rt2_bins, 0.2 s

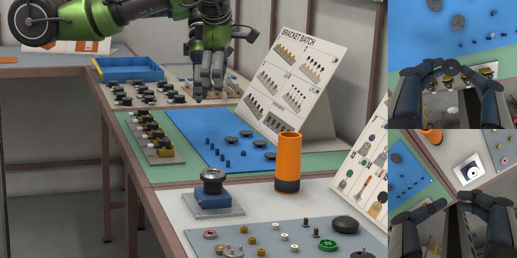R 380 -281 1020, 1 -2 -100, -48 -88 1, 17, tips 0 -17 129, 12 16 130, -12 16 131. L 434 54 931, 1 0 -100, -33 -95 0, 30, tips 0 23 145, 12 -24 146, -12 -24 146. Base. Camera 13 -1514 1311, 24 93 -28, 97 -25 2

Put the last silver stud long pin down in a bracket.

0 142 162 105 121 116 204 221 128 128 128 128 128 128 128 128 128 107 166 125 129 126 154 225 128 128 128 128 128 128 128 128 128 128 128 128
